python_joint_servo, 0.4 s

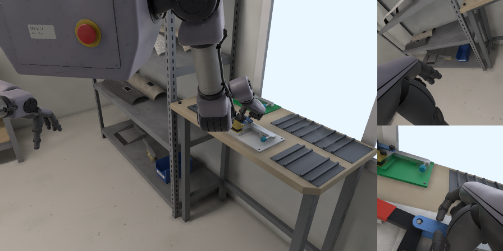R joints 14 7 71 -17 -54 71, 564 -385 37, 22 19 -96, 53 -85 -5, 9, tips 16 28 109, 22 59 111, 5 45 62, -12 43 56, -28 40 51. L joints -59 14 139 -2 -44 16, 180 300 116, 0 0 -100, -100 0 0, 96, tips 15 12 123, 26 -105 124, 5 -106 125, -16 -106 122, -40 -102 103. Torso joints 629. Base. Camera -572 -305 628, 86 14 -49, 16 -99 0
right.servo_j([0.236, 0.129, 1.233, -0.304, -0.946, 1.237])
right.gripper.move(0.009)
right.move_thumb(0.016, 0.028, 0.109)
right.move_index(0.022, 0.059, 0.111)
right.move_middle(0.005, 0.045, 0.062)
right.move_ring(-0.012, 0.043, 0.056)
right.move_little(-0.028, 0.040, 0.051)
left.servo_j([-1.034, 0.245, 2.434, -0.040, -0.761, 0.273])
left.gripper.move(0.096)
left.move_thumb(0.015, 0.012, 0.123)
left.move_index(0.026, -0.105, 0.124)
left.move_middle(0.005, -0.106, 0.125)
left.move_ring(-0.016, -0.106, 0.122)
left.move_little(-0.040, -0.102, 0.103)
torso.move(0.629)
base.move(0.000, 0.000, 0.000)

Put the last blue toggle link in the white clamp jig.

right.servo_j([0.234, 0.131, 1.255, -0.299, -0.963, 1.231])
right.gripper.move(0.000)
right.move_thumb(0.019, 0.040, 0.104)
right.move_index(0.021, 0.048, 0.105)
right.move_middle(0.005, 0.045, 0.063)
right.move_ring(-0.012, 0.042, 0.057)
right.move_little(-0.027, 0.040, 0.052)
